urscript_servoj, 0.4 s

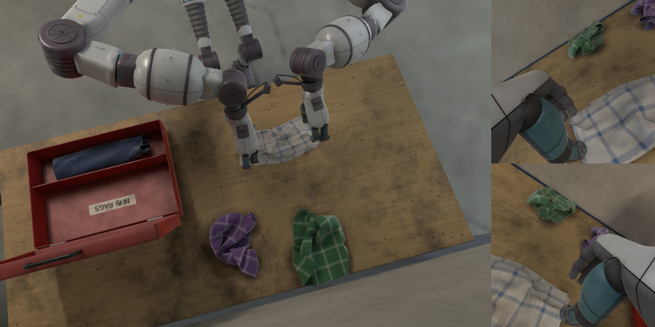R joints 146 39 -110 110 69 -73 84, 779 -98 898, -7 0 -100, 99 -15 -7, 50, tips 21 22 153, 30 93 154, 6 93 155. L joints 100 43 -60 117 41 -95 66, 759 132 851, 3 0 -100, -99 -11 -3, 50, tips 21 -23 153, 29 -93 155, 6 -93 155. Torso joints 279. Base. Camera 1165 -187 2020, -29 6 -96, 30 95 -4
servoj([2.5523, 0.6815, -1.9189, 1.9139, 1.2014, -1.2669, 1.4582]) # right
rq_move(147) # right
set_thumb([0.021, 0.022, 0.153]) # right
set_index([0.030, 0.093, 0.154]) # right
set_middle([0.006, 0.093, 0.155]) # right
servoj([1.7404, 0.7460, -1.0401, 2.0456, 0.7109, -1.6575, 1.1485]) # left
rq_move(148) # left
set_thumb([0.021, -0.023, 0.153]) # left
set_index([0.029, -0.093, 0.155]) # left
set_middle([0.006, -0.093, 0.155]) # left
set_torso([0.279])
set_base([0.000, 0.000, 0.0000])

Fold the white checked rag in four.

servoj([1.7087, 0.7493, -1.0506, 2.0424, 0.6796, -1.6312, 1.1527]) # left
set_thumb([0.022, -0.023, 0.153]) # left
set_index([0.030, -0.093, 0.155]) # left
set_base([0.000, 0.000, 0.0001])
